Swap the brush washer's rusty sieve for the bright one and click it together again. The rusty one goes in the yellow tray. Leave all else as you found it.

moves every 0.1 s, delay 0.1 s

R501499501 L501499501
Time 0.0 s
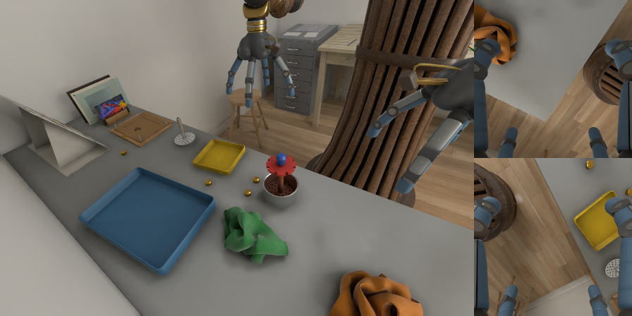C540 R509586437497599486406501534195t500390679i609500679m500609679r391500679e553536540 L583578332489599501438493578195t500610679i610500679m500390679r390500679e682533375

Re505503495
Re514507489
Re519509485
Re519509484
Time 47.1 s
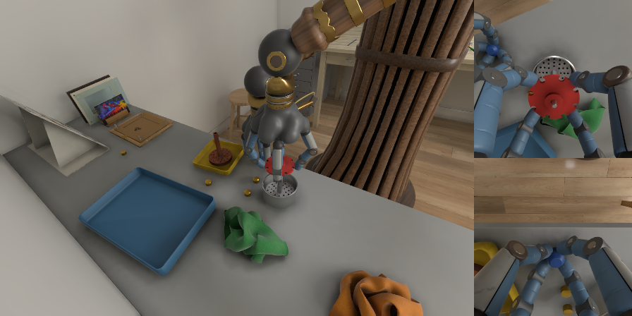C540 R508633403500600500515500401018t500485679i521500678m501523679r483500679e579538476 L516604364500600500598500480072t500547679i546501679m500456679r454500678e602476349

R501488501t500515491i480500488 L501487500t500505500i507500500m500493500r494500500e498491497
R501478500m499475486r523500486 L502478497500500501500t500506500i508500500m500491500r493500500e502486491
R501469498499500501500t500516491i479500488 L504470491499500502500
R503461491498500502500t500517490i478500487m499473485r524500485 L510473476497500504500i503499500
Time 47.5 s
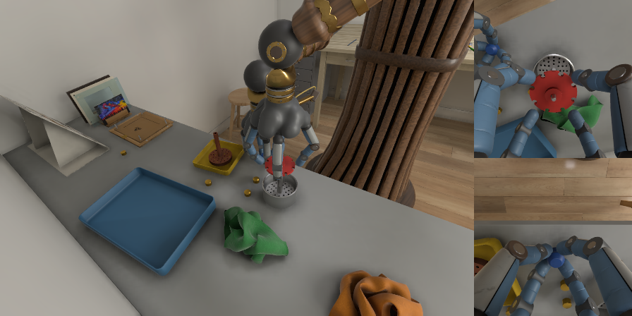C540 R508628403500600500514500401018t500486679i521500678m501523679r483500679e580538477 L516599364499600500598501480083t500553679i552501679m500450679r448500678e603471346

R505457484496500503500i476500486m499472484r526500484 L514482462495500507500
R505456479495500503500 L516487454494500508500e526485474
R505457477494500503500 L517489453493500509500e526485476
R505458476495500503500 L517490453493500509500e530487477
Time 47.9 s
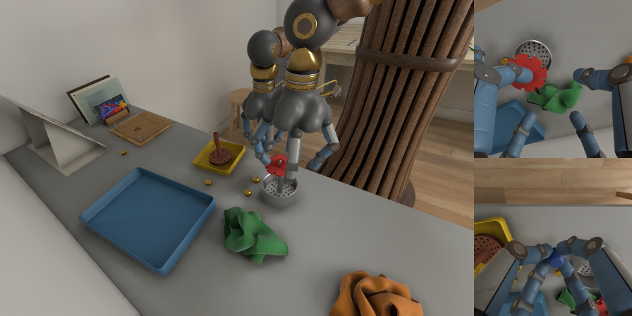C540 R509610396496600494515494401018t500486679i521500678m500523679r484500679e582539479 L522590349490599492598508480089t500555679i554500679m500446679r446500678e613462335

R506460475496500503500 L517490454493500508500e530491480
R507463469 L516489454493500508500e530492482
R507469464500500499500 L515490455494500509500e529494484
R507482458505500496500 L514492460494500508500
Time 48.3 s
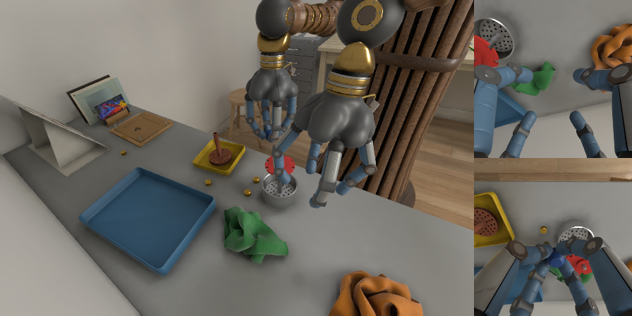C540 R512592384492599487515489402018t500486679i521500678m501523679r484500679e584537473 L529585327478596481596518478089t500555679i554500679m500446679r446500678e628456325

R507494456509500495500e489466439 L512493467495500506500
R505506466508500495500e489469451 L508495477496500504500
R504516480505500497500 L505496487497500503500
R502517494502500499500 L502497497
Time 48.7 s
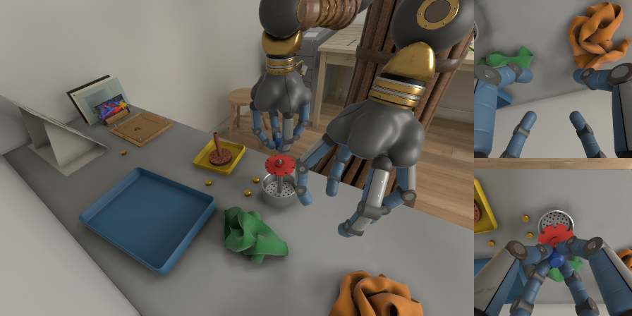C540 R516589366499600498515498401018t500486679i521500678m500523679r484500679e581525451 L535583311469591474594525476089t500555679i554500679m500446679r446500678e639455321

R501511501i477501486 L501497502
R500506503
hold
hold
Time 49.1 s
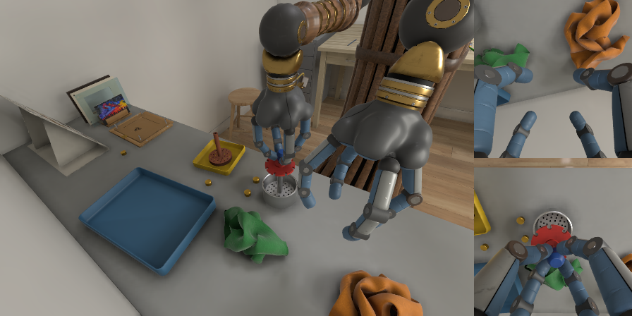C540 R517595364500600500515500401018t500486679i521500678m500523679r484500679e580523448 L535582310468591473594526476089t500555679i554500679m500446679r446500678e641455320

hold
hold
hold
R500499503
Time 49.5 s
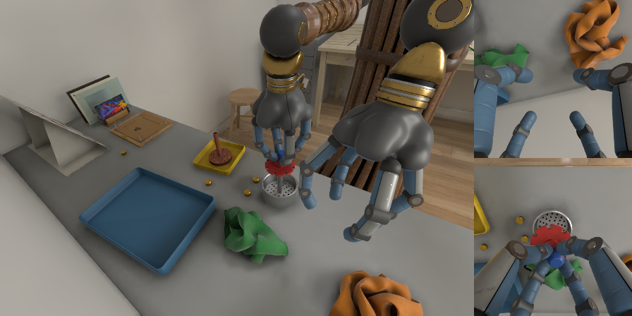C540 R517595364500600500515500401018t500486679i521500678m500523679r484500679e580523448 L536582310468591473594526476089t500555679i554500679m500446679r446500678e641455320

R500499503
R500499503 L500499502
hold
hold
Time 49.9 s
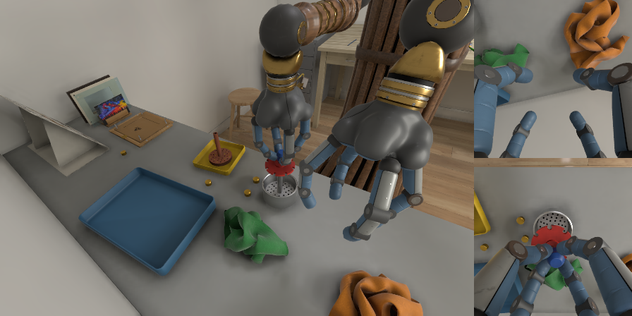C540 R517595364500600500515500401018t500486679i521500678m500523679r484500679e580524449 L535582310468591473594526476089t500555679i554500679m500446679r446500678e641455320

hold
R500499502
R499501503
R498502504
R498502504
R499502503
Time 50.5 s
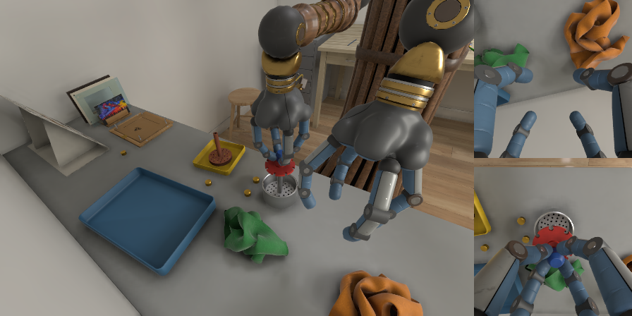C540 R516596365500600500515500401018t500486679i521500678m500523679r484500679e579524449 L535582310468591473594526476089t500555679i554500679m500446679r446500678e641455320

R500503502
R501502502
R500502502
R500501501
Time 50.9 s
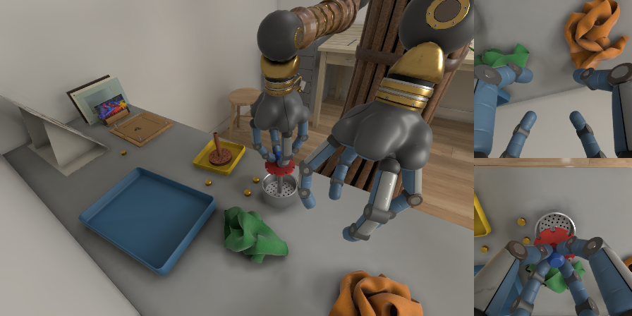C540 R516597365500600500515500401018t500486679i521500678m500523679r484500679e579524449 L535582310468591473594526476089t500555679i554500679m500446679r446500678e641455320

hold
Ri477502486r526501484
hold
hold
R500502502t500522485i469502479m500464476r533501476
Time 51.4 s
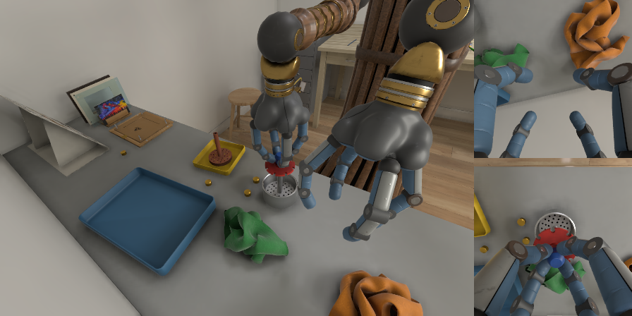C540 R516598365500600500515500401018t500486679i521500678m500523679r484501679e579524449 L535582310468591473594526476089t500555679i554500679m500446679r446500678e641455320

R500506502t500524484i467502477m500462474r535501474
R501508502
R501510502
R501513502
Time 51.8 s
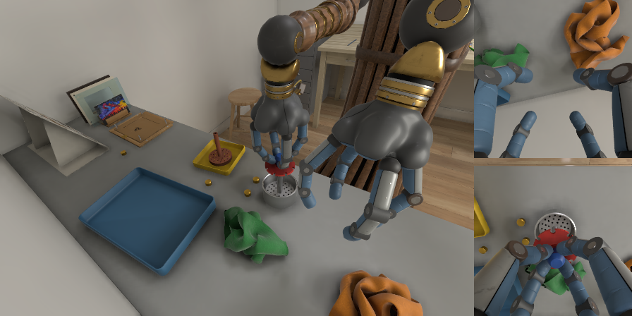C540 R516599365499600500515500401016t500487678i520500677m501522678r485501678e579524449 L535582310468591473594526476089t500555679i554500679m500446679r446500678e641455320

R501515502t500524484i467500478m499463476r534499475
R500515502
hold
R501514502
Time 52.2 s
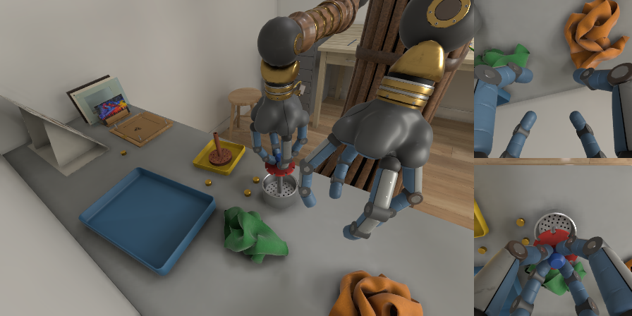C540 R515600365499600499515500401015t500487678i520499677m499521678r486500676e578524449 L536582310468591473594526476089t500555679i554500679m500446679r446500678e641455320

hold
hold
R502509502
R502507502
R502504502
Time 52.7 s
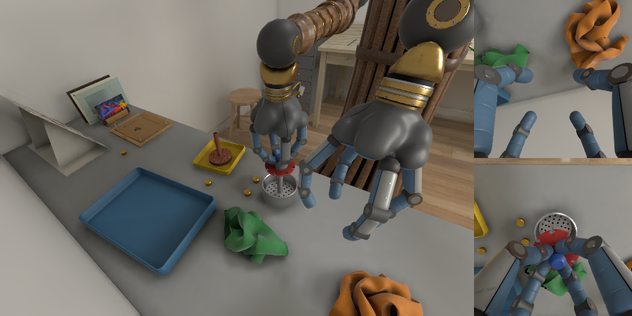C540 R515600365500600500515500401014t500487677i520497677m498521678r488499676e578524449 L535582310468591473594526476089t500555679i554500679m500446679r446500678e641455320

R502501502
R502499502
R502497502
hold
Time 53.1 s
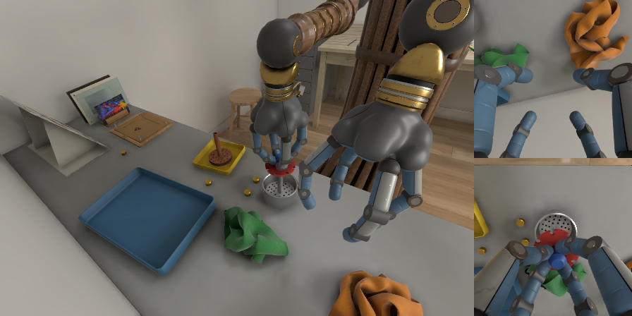C540 R515600365500600500515500401014t500488677i521498677m498521678r488499676e578524449 L535582310468591473594526476089t500555679i554500679m500446679r446500678e641455320

hold
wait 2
Rt500517489i474501484m502472483r524501484
Rt500506496i491500495m501490495r509500495
R500499501t500499500i501500500m500501500r499500500
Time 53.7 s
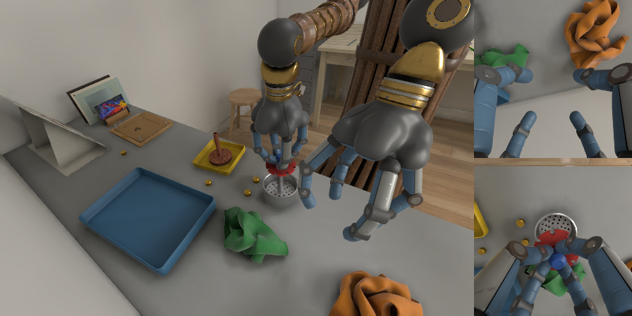C540 R516600365500600500515500401014t500487677i521498677m498521678r487499676e579524450 L535582310468591473594526476089t500555679i554500679m500446679r446500678e641455320

Rt500499500i501500500m500501500
Rt500499500i501500500m500502500r499500500
R501498502t500499499i501500499m500502499r499500499
R501494502t500493500i505501500m500505500r494500500
R501487502t500483500i513502500m501512500r485501501
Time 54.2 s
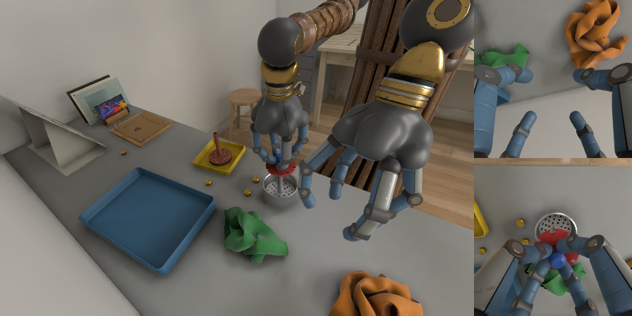C540 R516600365500600500515500401020t500484678i524498678m498524679r484499677e579524450 L535582310468591473594526476089t500555679i554500679m500446679r446500678e641455320

R502475504499500500500t500480501i517502501m502517500r476501501
R503467507497500501500t500483501i515501501m502515500r480501502
R508468515493500504500i508501501m501507501r489500502
R512473523489500506500i502500500m500501500e520523536
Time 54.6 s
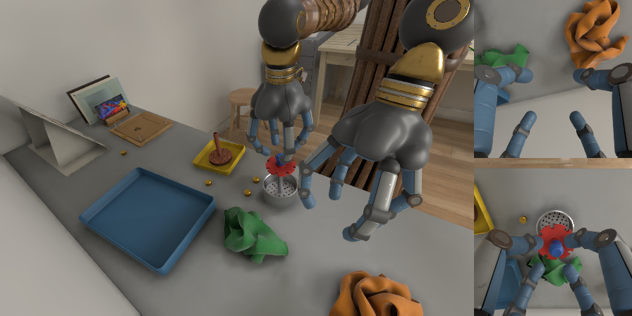C540 R516590366499600498515498401056t500464679i539499678m500539678r464500678e581526452 L535582310468591473594526476089t500555679i554500679m500446679r446500678e641455320

R515477528487500507500t500499500i498500500m500498500e520526547
R516479530486501507500i498500500
R516481530486500507500
R514483527487500507500
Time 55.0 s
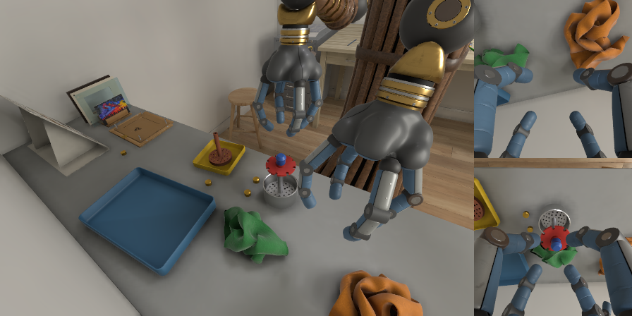C540 R522578376489597478515480403060t500460679i540500679m500540679r460500679e588538475 L535582310468591473594526476089t500555679i554500679m500446679r446500678e641455320

R511487521490500505500
R507491513493500503500
R504496507496500501500
R502499504
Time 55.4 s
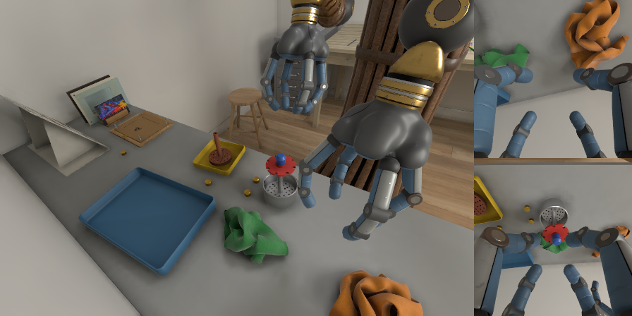C540 R526572385481591463518466408060t500460679i540500679m500540679r460500679e587544497 L535582310468591473594526476089t500555679i554500679m500446679r446500678e641455320

hold
R500499502
hold
hold
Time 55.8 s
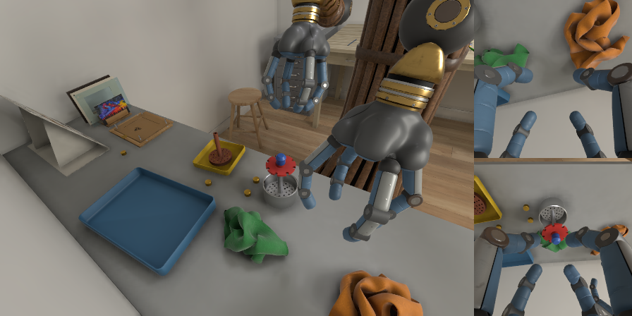C540 R527572385481591462518465408060t500460679i540500679m500540679r460500679e586544499 L535582310468591473594526476089t500555679i554500679m500446679r446500678e641455320

hold
hold
hold
hold
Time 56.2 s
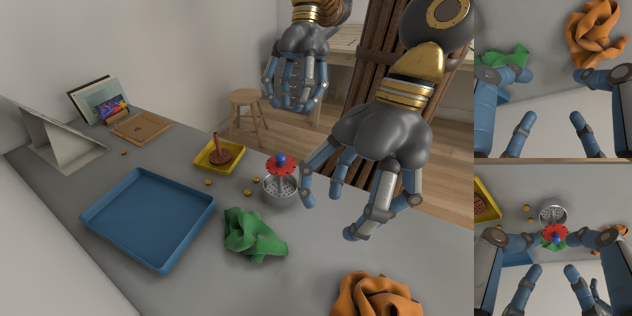C540 R527572385481591462518465408060t500460679i540500679m500540679r460500679e586544499 L535582310468591473594526476089t500555679i554500679m500446679r446500678e641455320

hold
hold
hold
hold
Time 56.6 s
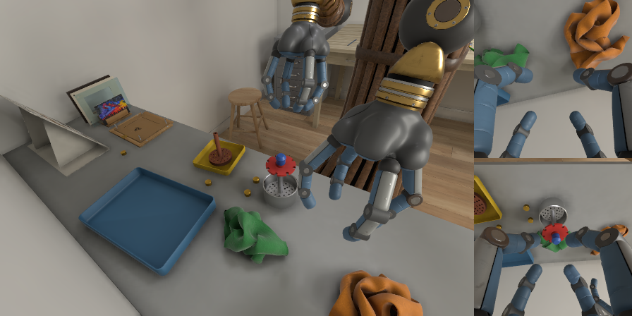C540 R527572385481591462518465408060t500460679i540500679m500540679r460500679e586544499 L535582310468591473594526476089t500555679i554500679m500446679r446500678e641455320

done
